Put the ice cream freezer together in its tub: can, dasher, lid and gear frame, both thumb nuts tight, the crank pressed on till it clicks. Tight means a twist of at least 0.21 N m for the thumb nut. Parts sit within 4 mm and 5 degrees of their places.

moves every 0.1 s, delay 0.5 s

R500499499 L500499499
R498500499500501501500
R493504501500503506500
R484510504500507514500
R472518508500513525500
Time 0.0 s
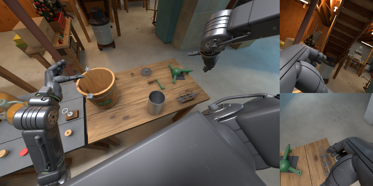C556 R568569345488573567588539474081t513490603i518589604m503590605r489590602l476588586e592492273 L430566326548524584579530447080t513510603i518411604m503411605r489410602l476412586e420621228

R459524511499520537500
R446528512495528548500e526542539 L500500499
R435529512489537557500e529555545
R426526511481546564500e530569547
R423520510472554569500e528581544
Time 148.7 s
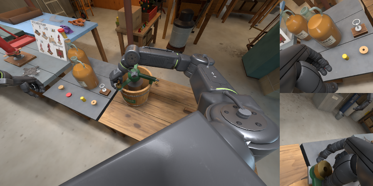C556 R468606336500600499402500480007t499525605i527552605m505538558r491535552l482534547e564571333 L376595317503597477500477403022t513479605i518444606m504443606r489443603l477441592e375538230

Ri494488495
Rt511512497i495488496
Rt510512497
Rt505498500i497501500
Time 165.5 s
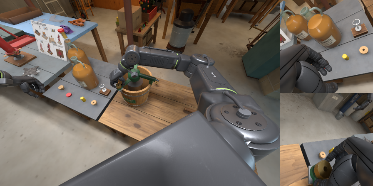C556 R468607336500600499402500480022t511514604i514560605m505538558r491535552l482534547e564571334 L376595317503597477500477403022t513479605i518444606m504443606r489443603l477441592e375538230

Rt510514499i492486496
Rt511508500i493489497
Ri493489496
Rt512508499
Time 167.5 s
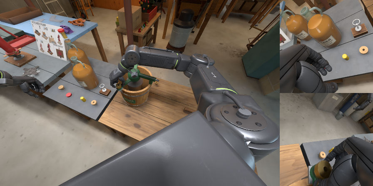C556 R468607336500600499402500480023t509514605i516560606m505538558r491535552l482534547e564571334 L376595317503597477500477403022t513479605i518444606m504443606r489443603l477441592e375538230

Rt511508500i493488497
Ri493489496
Rt511508499
Rt512508499i493489496
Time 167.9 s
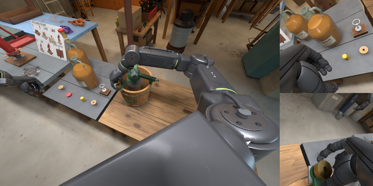C556 R468607336500600499402500480011t497522605i528553605m505538558r491535552l482534547e564571333 L376595317503597477500477403022t513479605i518444606m504443606r489443603l477441592e375538230

Rt512508498i492489495
Rt513509498
Rt513510497i494488495
Rt512511497i495487496
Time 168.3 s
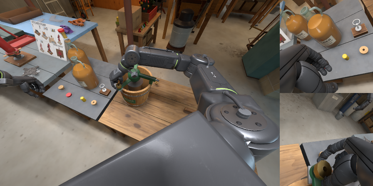C556 R468607336500600499402500480009t500524605i525553606m505538558r491535552l482534547e564571333 L376595317503597477500477403022t513479605i518444606m504443606r489443603l477441592e375538230

Rt511512497
Rt506498501i497501500
Rt504496501i499503500
Rt504494500i500505500
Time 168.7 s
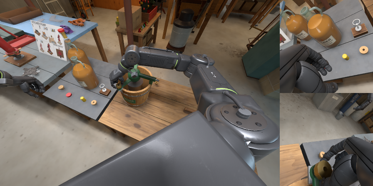C556 R468607336500600499402500480013t505521604i518555606m505538558r491535552l482534547e564571333 L376595317503597477500477403022t513479605i518444606m504443606r489443603l477441592e375538230

Rt500496500i503503500
Rt493499500i508500500
Rt487504500i513496500
Rt486507500i512494500
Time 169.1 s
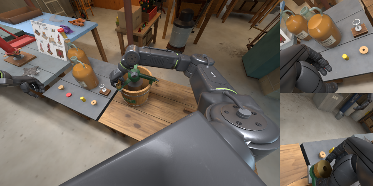C556 R468607336500600499402500480018t510517605i513558606m505538558r491535552l482534547e564571333 L376595317503597477500477403022t513479605i518444606m504443606r489443603l477441592e375538230

Rt492508499i507493499
Rt501510499i499491498
Rt508513499i494487497
Rt509513499i492486496
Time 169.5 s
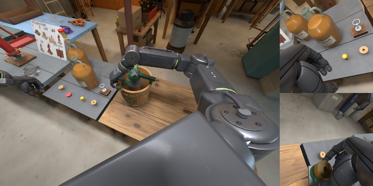C556 R468607336500600499402500480021t505514605i521559606m505538558r491535552l482534547e564571333 L376595317503597477500477403022t513479605i518444606m504443606r489443603l477441592e375538230

Rt511508500i493488497
Ri493489496
Rt512508499
Rt512508498i493488495
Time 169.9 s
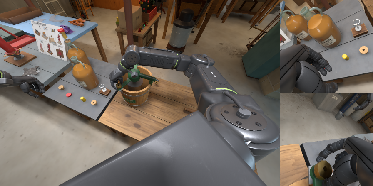C556 R468607336500600499402500480008t499524604i527552605m505538558r491535552l482534547e564571333 L376595317503597477500477403022t513479605i518444606m504443606r489443603l477441592e375538230

Rt512509498i493488495
Rt512510497i493488495
Rt513511497i495488495
Ri496487495
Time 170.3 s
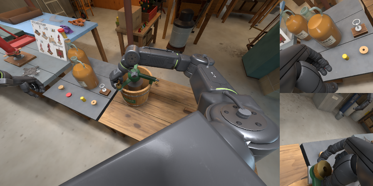C556 R468607336500600499402500480010t501523605i524553606m505538558r491535552l482534547e564571333 L376595317503597477500477403022t513479605i518444606m504443606r489443603l477441592e375538230

Ri498487496
Rt505497500i498502500
Rt504494500i500505500
Rt502495500i501504500
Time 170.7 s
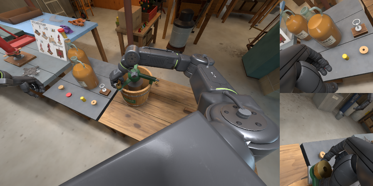C556 R468607336500600499402500480014t506520604i516555606m505538558r491535552l482534547e564571333 L376595317503597477500477403022t513479605i518444606m504443606r489443603l477441592e375538230

Rt495498500i506502500
Rt488502500i511498500
Rt486505500i514495500
Rt490507500i510493499
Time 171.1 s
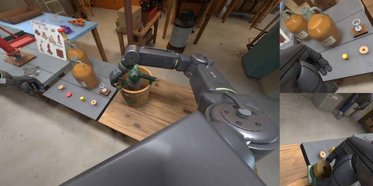C556 R468607336500600499402500480019t511516604i512558605m506538558r491535552l482534547e564571333 L376595317503597477500477403022t513479605i518444606m504443606r489443603l477441592e375538230

R501500499t498509500i502492499
Rt506512500i495488498
Rt509514499i492486496
Rt511509500i493488497
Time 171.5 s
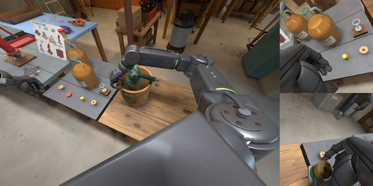C556 R468607336500600499402500480019t501516604i524558606m505538558r491535552l482534547e564571333 L376595317503597477500477403022t513479605i518444606m504443606r489443603l477441592e375538230

Rt511508500
Rt512508499
Rt512508498i493489495
Rt512509498i492489495
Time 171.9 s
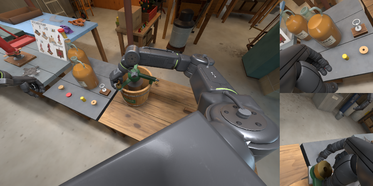C556 R468607336500600499402500480008t498524604i526552605m505538558r491535552l482534547e564571334 L376595317503597477500477403022t513479605i518444606m504443606r489443603l477441592e375538230

Rt512510498i492489495
Rt512511497i494488495
Rt512512497i496487496
Ri497487496
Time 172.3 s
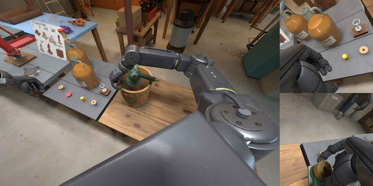C556 R468607336500600499402500480010t502523604i524553606m505538558r491535552l482534547e564571333 L376595317503597477500477403022t513479605i518444606m504443606r489443603l477441592e375538230

Rt505499500i497500500
Rt503496500i499503500
Rt501495500i500504500
Rt497497500i503503500
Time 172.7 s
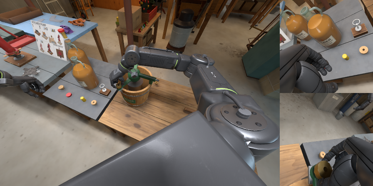C556 R468607336500600499402500480015t508519604i516556606m505538558r491535552l482534547e564571334 L376595317503597477500477403022t513479605i518444606m504443606r489443603l477441592e375538230

Rt491500500i509500500
Rt486504500i513496500
Rt487506500i513494500
Rt494508500i506492499
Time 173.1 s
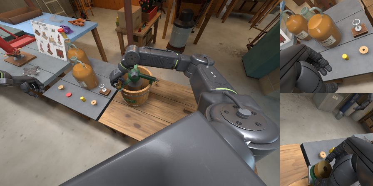C556 R468607336500600499402500480020t512515605i513559606m505538558r491535552l482534547e564571333 L376595317503597477500477403022t513479605i518444606m504443606r489443603l477441592e375538230

Rt503511500i498489498
Rt509514499i493486496
Rt512511500i492488497
hold
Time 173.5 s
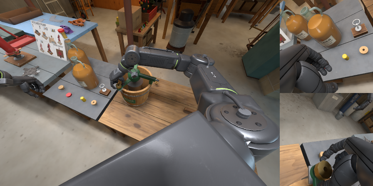C556 R468607336500600499402500480018t499517605i526557606m505538558r491535552l482534547e564571334 L376595317503597477500477403022t513479605i518444606m504443606r489443603l477441592e375538230

Rt511508499i493490496
Rt511508498i493489495
Rt512509498i493489495
Rt512510497i493489495
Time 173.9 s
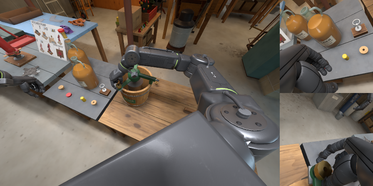C556 R468607336500600499402500480008t499524605i526551605m505538558r491535552l482534547e564571334 L376595317503597477500477403022t513479605i518444606m504443606r489443603l477441592e375538230

Rt512511497
Rt512512497i495488496
hold
Rt505499500i496500500
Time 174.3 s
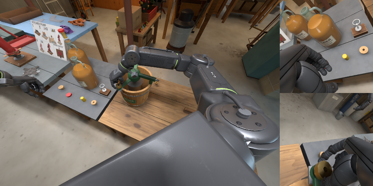C556 R468607336500600499402500480012t502521604i522554606m505538558r491535552l482534547e564571334 L376595317503597477500477403022t513479605i518444606m504443606r489443603l477441592e375538230

Rt503497500i498502500
Rt502495500i499504500
Rt500497500i502503499
Rt494499500i507501500
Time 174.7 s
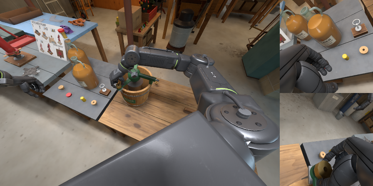C556 R468607336500600499402500480016t509518604i514556606m505538558r491535552l482534547e564571334 L376595317503597477500477403022t513479605i518444606m504443606r489443603l477441592e375538230

Rt488503500i512498500
Rt486506500i513495500
Rt490508500i508493500
Rt499510500i501491499
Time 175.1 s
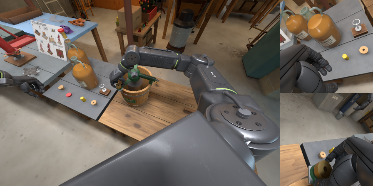C556 R468607336500600499402500480022t512514604i513559605m505538558r491535552l482534547e564571333 L376595317503597477500477403022t513479605i518444606m504443606r489443603l477441592e375538230

Rt507513499i495488497
Rt510514499i492486496
Rt511508500i493489497
Ri493489496
